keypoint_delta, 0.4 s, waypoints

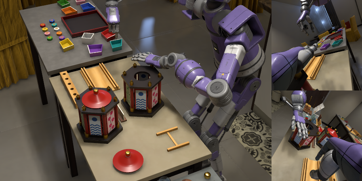R -122 1047 1837, 0 100 0, 7 0 -100, 19, tips 15 23 124, 15 71 126, 7 43 74, -10 40 66. L 52 1168 1676, -23 92 33, 78 38 -50, 29, tips 56 -104 74, 27 -143 97, 4 -153 102, -17 -144 98. Base. Camera 1270, -1 61 79, 100 2 0

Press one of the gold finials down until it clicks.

R502499500498501504498500495t500500500i500500500m500500500r500500499 L499532502494499502502501498t500500501m500500500r500500500 B501500500
